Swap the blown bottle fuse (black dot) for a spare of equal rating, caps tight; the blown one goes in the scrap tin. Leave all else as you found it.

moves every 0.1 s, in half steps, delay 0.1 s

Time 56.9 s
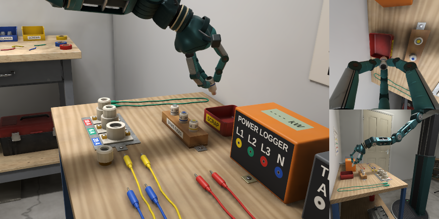C521 R530549446538591517408536511016t500482652i513508652m487508652e433488410

Ri488492493m512491493 B540500500
Ri488492493m512491493 B524500500
Rt500510495i488492493m512491493
Ri489491493m512491493
Ri489491493m512491493
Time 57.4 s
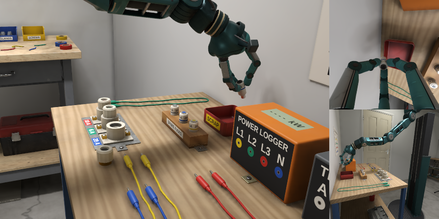C521 R546551449537592517407535511016t500482652i513508652m487508652e450488413

Ri489491493m512491493
Ri489491493m512491493
Ri489491493m512491493
Ri489491493m512491493
Ri489491493m512491493
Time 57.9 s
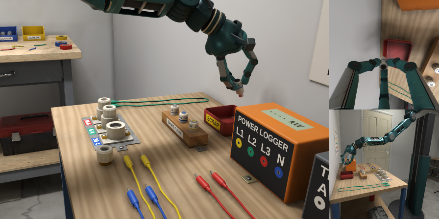C521 R545551449537591517407535511016t500482651i513508652m487508652e449488413

Ri489491493m512491493
Ri489491493m512491493
Ri489491493m512491493
R504514502i489491493m512491493e500510500
R502528501i489491493m512491493e500526500
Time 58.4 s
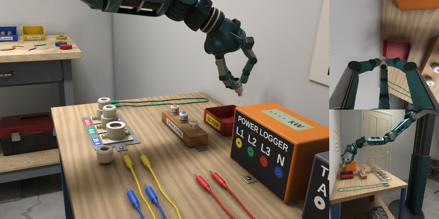C521 R545550449537591517407536511016t500482651i513508652m487508652e449488413

R498542499i489491494m512491493e500540500
R498548499i489491494m512491493e502542501
R500552500i489491493m511491493e504540502
R502548501i489491493m511491493e504542502
R502540501i489491493m511491493e500546500
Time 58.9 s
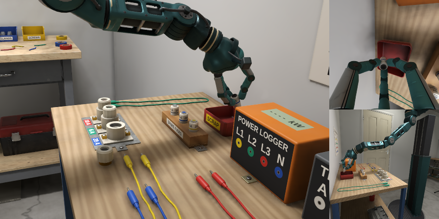C521 R545562449537591517407536511016t500482651i513508652m487508652e450496413

R500526500i489491493m511491493e496546498
Ri489491493m511491493e496526498
Ri489491493m511491493
Ri489491493m511491493
R500502500i489491493m511491493
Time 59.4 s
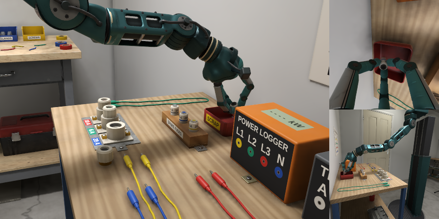C521 R545566449537591517407536511016t500482651i513508652m487508652e449504413

Ri489491493m511491493
R503504499i489491493m511491493
R503512499i489491493m511491493
R503518497i489491493m511490493
R503520499i489491493m511490493
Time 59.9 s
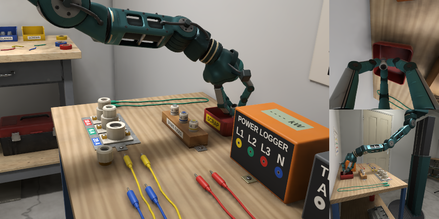C521 R545568449537591517407536511016t500482651i513508652m487508652e450503413

R503514499t500506497i493494496m507494496
R500508500t500501500i499499500m501499500
Rt500499500i501500500m499500500
Rt500499500i501501500m499501500
Rt500498499i502501499m498501499
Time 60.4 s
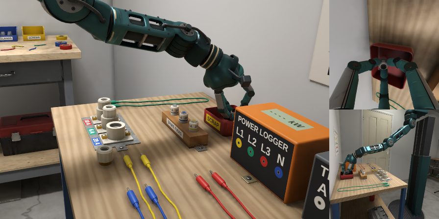C521 R545570449537591517407536511019t500480652i515508653m485509653e452501414

Rt500498499
Rt500493500i507504500m493504500
Rt500494501
Rt500497501
hold
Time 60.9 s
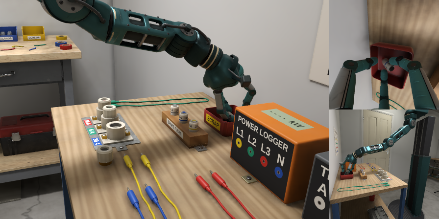C521 R545570449537591517407536511033t500474652i521512652m479512652e452501414

hold
hold
hold
R500482500t500499500i501500500
R499462497500502500500
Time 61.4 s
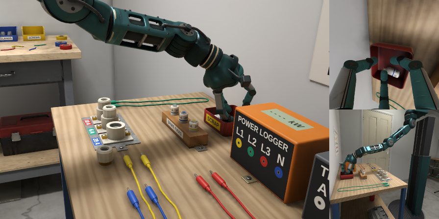C521 R545570449537591517407536511034t500474652i522513652m478513652e452501414

R489444495498506504500
R473440493500512511500
R454458490499518519500
R441484485499524523500
R437502485498528525500
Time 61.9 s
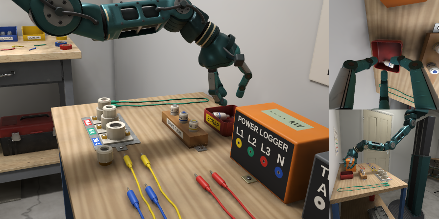C521 R539559447530594513406528520036t500473652i523513652m478513652e446507412

R437506485498530527500
R438508483496530526500
R438508483494528526500
R438508483493528523500
R440506484493528523500
